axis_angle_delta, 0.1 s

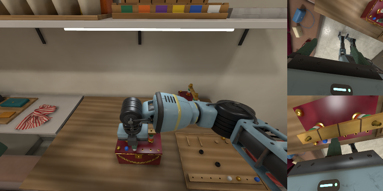R 417 -2 937, -1 0 -100, -15 -99 0, 0. L 289 301 1205, 0 0 -100, 0 -100 0, 110. Base. Head -7 37. Camera 153 -10 1408, 79 -10 -60, -12 -99 0

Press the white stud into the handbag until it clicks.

right position: 0.0 0.0 -0.1
head: -0.1 0.0
